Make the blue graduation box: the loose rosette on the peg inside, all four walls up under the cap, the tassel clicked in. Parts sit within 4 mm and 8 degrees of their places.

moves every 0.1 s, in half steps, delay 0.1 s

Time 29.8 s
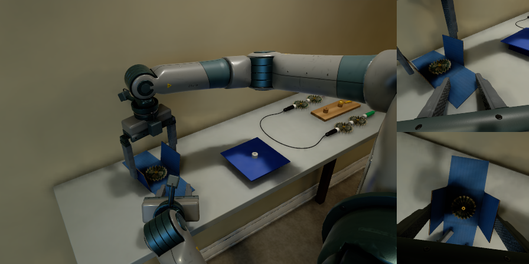C535 R462651423501600500576500565127e542590448 L478658406499545589600500501058e523669287

hold
hold
R500498500500500500492
hold
R500498500500500500492
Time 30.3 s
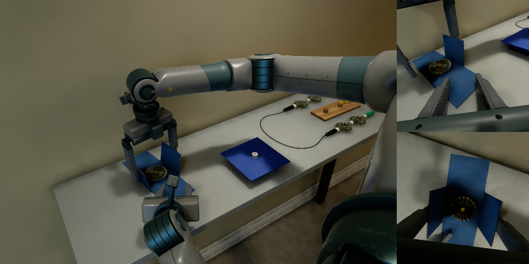C535 R462654423500600500576500565119e542591448 L478658406499545589600500501058e523669287

hold
R500498498500500500492
hold
R500500500500500500492
hold
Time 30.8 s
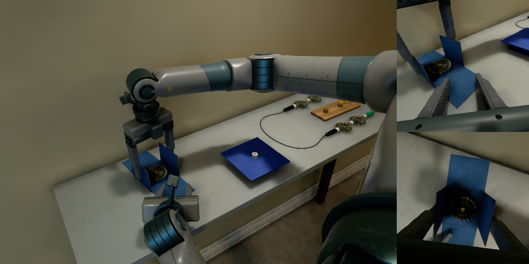C535 R462653423500600500576500565103e542591448 L478658406499545589600500501058e523669287

R502500500500500500492
hold
R502498500500500500492
hold
R500498498500500500492
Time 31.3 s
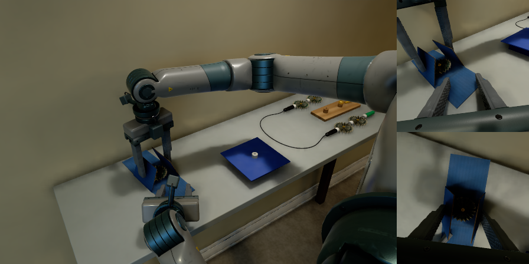C535 R462654423500600500576500565080e542591448 L478658406499545589600500501058e523669287

hold
R500498498500500500492
hold
R500498500500500500492
hold
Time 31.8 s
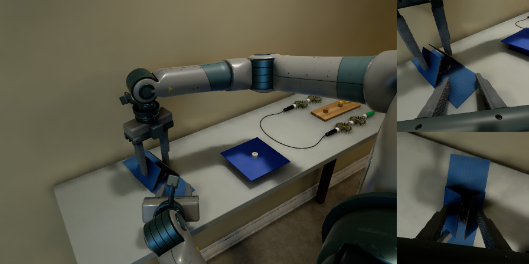C535 R462653423500600500576500565065e542591448 L478658406499545589600500501058e523669287

R500500500500500500540
R502500500500500500540
R502500498500500500539
hold
R500502498
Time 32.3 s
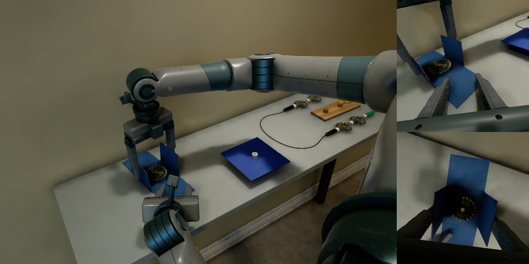C535 R462653423500600500576500565110e542591449 L478658406499545589600500501058e523669287

R500512498
R500524500
R502532500
R502536500
R500532498
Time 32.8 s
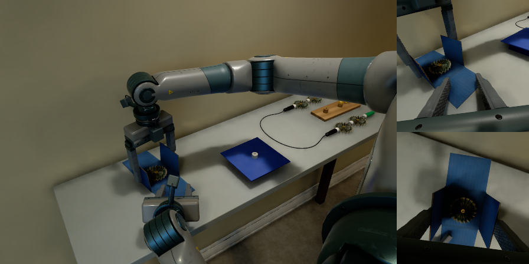C535 R462657423500600500576500565110e543593448 L478658406499545589600500501058e523669287

R500526498
R500516500
R502510500
hold
hold
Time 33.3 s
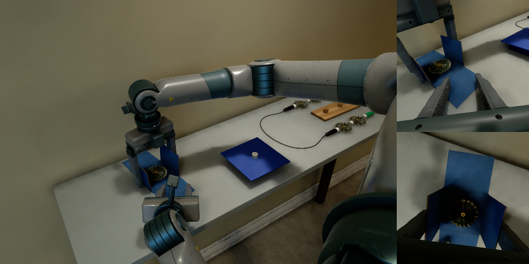C535 R462661423500600500576500565110e543595447 L478658406499545589600500501058e523669287

R502508500500500500492
hold
R502508500500500500492
R502508500500500500492
hold
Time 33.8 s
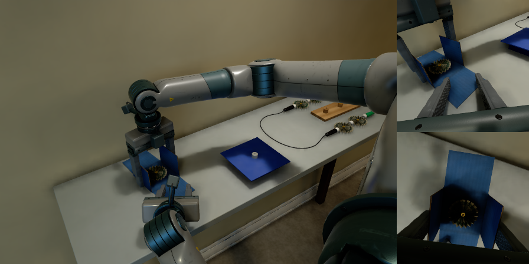C535 R462661423500600500576500565102e543595447 L478658406499545589600500501058e523669287

hold
hold
R502508500500500500492
hold
hold
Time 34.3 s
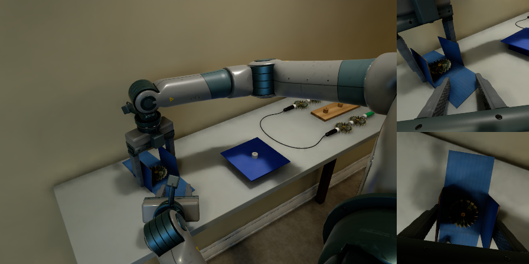C535 R462661423500600500576500565100e543595447 L478658406499545589600500501058e523669287

hold
hold
L498496498496500499500
L491478497498506498500
L472468486504522497500e419492498
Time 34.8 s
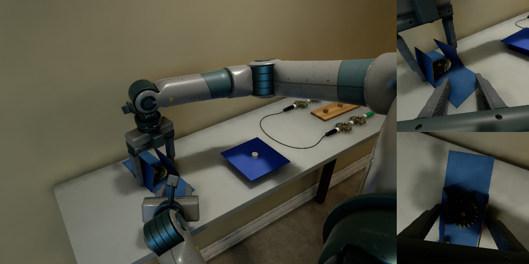C535 R462661423500600500576500565100e543595447 L478658406500546589600500501058e523669287

R502506500 L447462472511540494500e365484478
R502494498498500502500 L427468457515554494500e330474463
R504478497495500505500 L418468452519562491513e319460469
R505460495491500509500 L415466462521566491500e325444496
R509446493490500512500 L420466480523566490540e338430529
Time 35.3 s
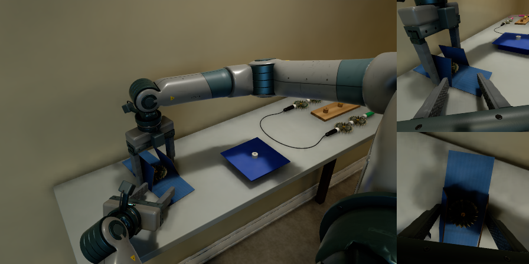C535 R462660423499600498576502565100e544595448 L465652400530538587595497468071e498665284

R509444491488500514500 L430468507521562491538e358422564
R509448491488500514500 L442474529519556491500e376412590
R507450493488500514500 L452478542515548494519e396408603
R509452493488500514500 L460482543514540496500
R507458493490500512500 L477488538510530497500
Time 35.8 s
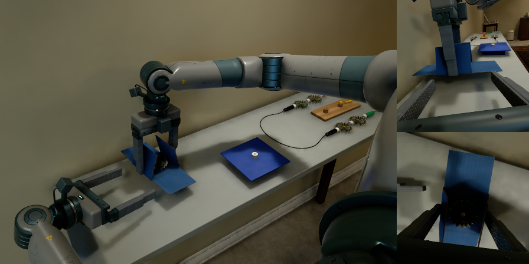C535 R463649422489599491575515564100e551593453 L451647404567524571573498432128e468649296

L503498534
R503486495496500503500 L528506536
L547512541
L558514548
L562518551
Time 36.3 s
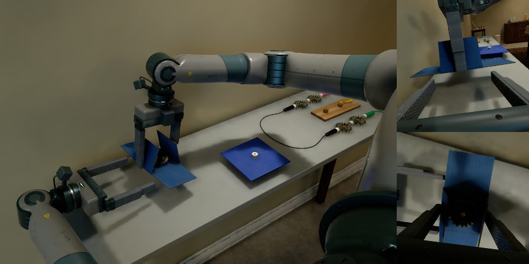C535 R464645421485598487574520564100e554592455 L454647412574520564565500424128e463641308

L558516550500500500500
L549514541
R500504498 L537508529
R500512498 Le515502516
R502520498
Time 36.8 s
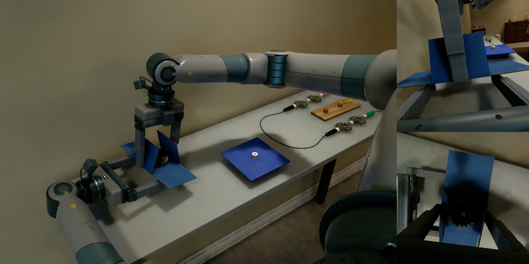C535 R464645421485598486574520564100e554592455 L464651421574521564565500424128e469643313

R502524498
R502524498
R502524500502500498500
R502526500505500495500
R502532500509500491500
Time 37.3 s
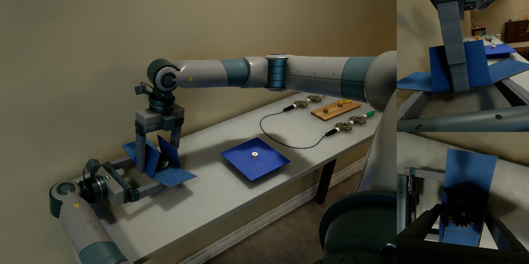C535 R464649421484598486574521564100e555594455 L465651422574521564565499424128e470643314

R504538499512502488500
R506544499514502484500
R504546499515500481500
R502544500515500479500
R500538498516500483500
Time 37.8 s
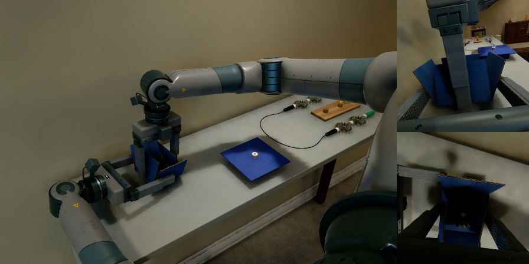C535 R464657421493600493576510565100e550596452 L465650422574520564565500424128e470643314

R502528498512500488500 L502500498
R504520497
hold
R502508498502500500500
hold
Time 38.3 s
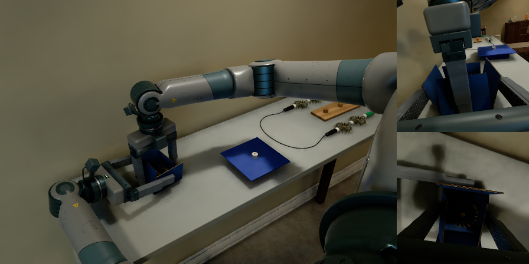C535 R464661421500600500576500565100e544596448 L465650421574520564565500424128e470643314

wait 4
L502500500
hold
hold
L502498500
hold
hold
L502498500500500500492
hold
L502498500500500500492
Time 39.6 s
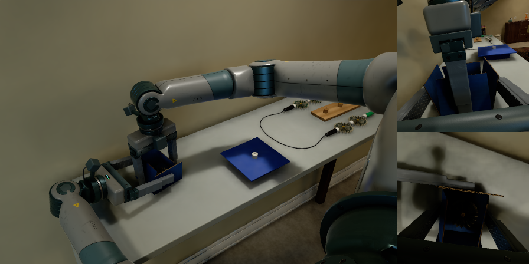C535 R464661421500600500576500565100e544596448 L465651422574521564565500424120e470643314

hold
L502498500500500500492
hold
L500498498500500500492
hold
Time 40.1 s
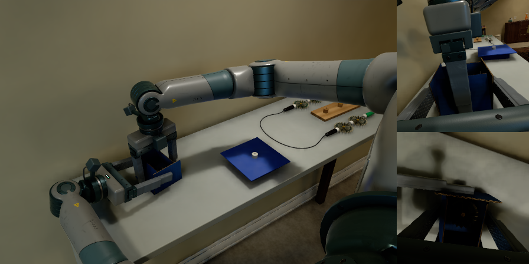C535 R464661421500600500576500565100e544596448 L465651422574521564565500424099e470643314

L500498498500500500492
hold
L502498498500500500492
hold
R502504500500500500510
R502502500
R500492498
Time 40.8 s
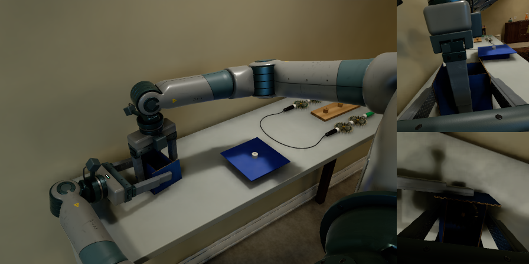C535 R464661421500600500576500565106e544596448 L465651422574521564565500424098e470643314

R502472498
R502442498 L500498498
R502410498
R508390499500500500497
R520382501502498502500
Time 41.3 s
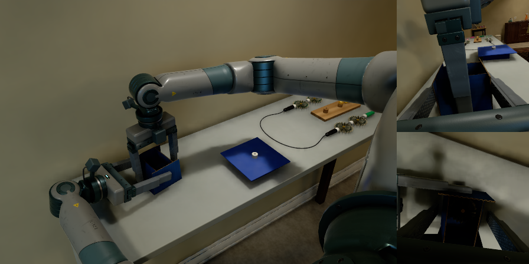C535 R464654421500600500576500565110e544592449 L465651422574520564565500424098e470643314

R546398507502496502492e529440534
R581430512505494503500e562456547
R610464520507494505492
R629484521507492507500
R633494522507492507492
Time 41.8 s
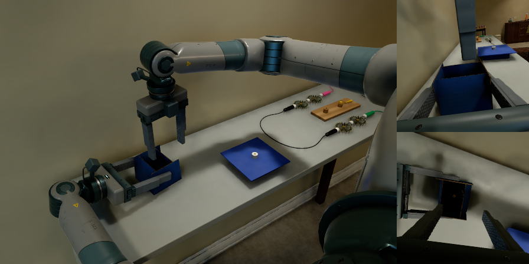C535 R475635423498600503574500567091e552582457 L465651422574520564565500424098e470643314

R635498522507492507500
R633500520507492505492
R633500520507490505500
R633500520507490505492
R635500520507490507500
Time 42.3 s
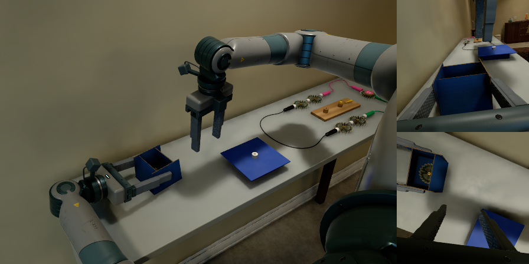C535 R503635428491599508570500571075e579582467 L465651422574521564565500424098e470643314

R633504520507492507492
R630514518507492505500
R612532515505492505492
R582556510
R550568507502496502492
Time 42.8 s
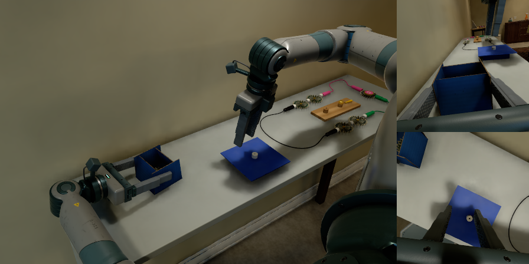C535 R530637432485598513565500576051e610581469 L465651422574521564565500424098e470643314

R523564503e533520491
R508546499502500500497e512514496
R502524498
R501510496
R502502498500500500500
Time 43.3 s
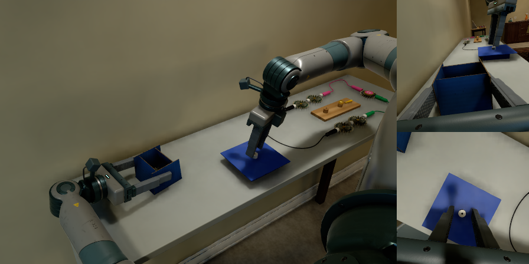C535 R536649433484598514564500577040e619584467 L465651422574520564565499424098e470643314

hold
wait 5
L499498496
hold
hold
R499504496500500500492
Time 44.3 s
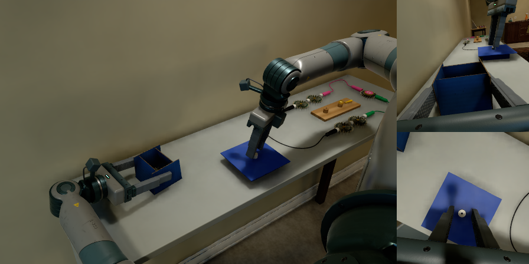C535 R536649433484598513564500577040e620584467 L465651422574520564565500424098e470643314

R499510494
R499514494
R499514496
R499510496
hold
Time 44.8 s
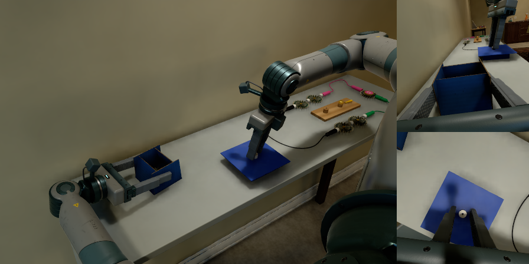C535 R536651433484598513564500577032e619585467 L465651422574520564565499424098e470643314

R500500498500500500497
hold
R502498498500500500492
hold
R502498498500500500492
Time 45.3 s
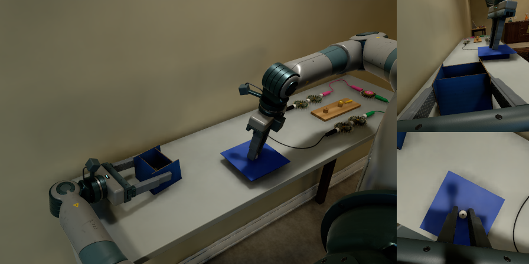C535 R536652433484598513564500577023e619586466 L465651422574520564565499424098e470643314

R500498498
R500498498500500500493
hold
R500486498500500500493
R499466496
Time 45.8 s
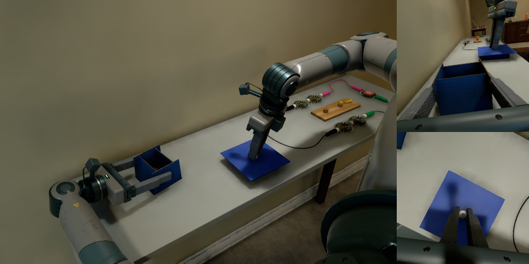C535 R536652433484598513564500577016e620586466 L465651422574520564565500424098e470643314

R493436495
R481408495
R460394490502498500500
R431398486502496500500e403466515
R404420480502494500500e376474511
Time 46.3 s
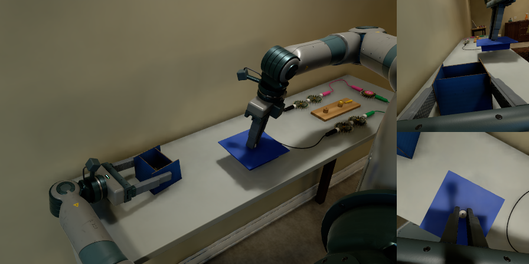C535 R533639433484598513564500577016e615581468 L465651422574521564565500424098e470643314

R381448478500492500500e363486503
R369470476500490500500
R365486474500490502500
R363494475500492502500
R362496473502492502500
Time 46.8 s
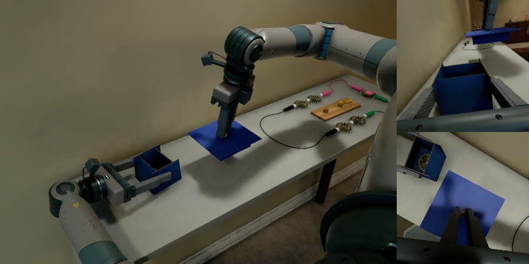C535 R509628429484598512559500581016e587578469 L465651422574520564565499424098e470643314

R362498473502492502500
R360498473502490502500
R363498475500490502500
R369498476500492502500
R390502480501494504500
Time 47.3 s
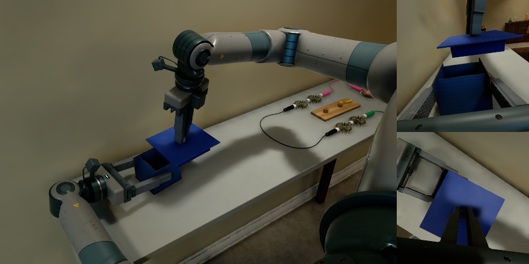C535 R480628424484598511554499584016e560579461 L465651422574520564565499424098e470643314

R419512486
R452516491501496504500
R479512495500498502500
hold
hold
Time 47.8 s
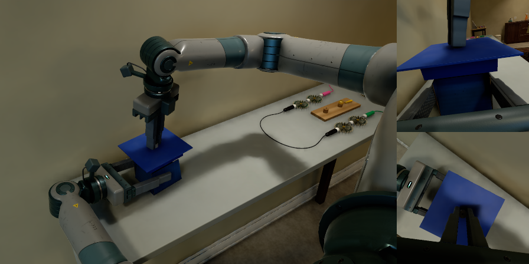C535 R463630421482598510551500586016e548579455 L465651422574520564565500424098e470643314

hold
R500508498
R500518498500498500500
R500524498
R500522498
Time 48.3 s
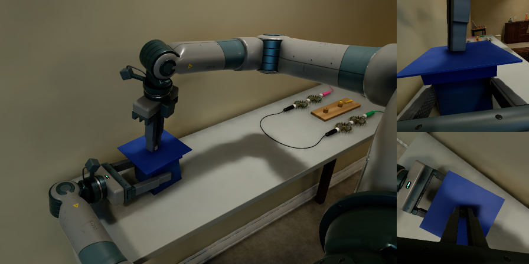C535 R463633421482598510551500586016e548580455 L465651422574520564565499424098e470643314

R502516498
L502498498500500502530
hold
hold
hold
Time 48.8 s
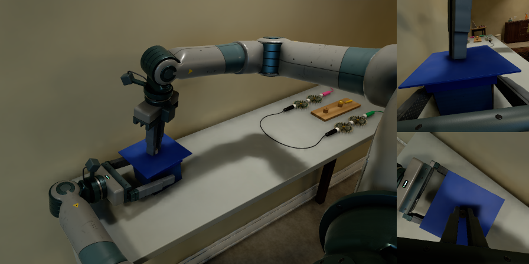C535 R463635421482598510550500586016e548582455 L465651422574521564565500424128e470643314

hold
R500504500
R500512500
R502518500
R502520498
R502520498
R502518498
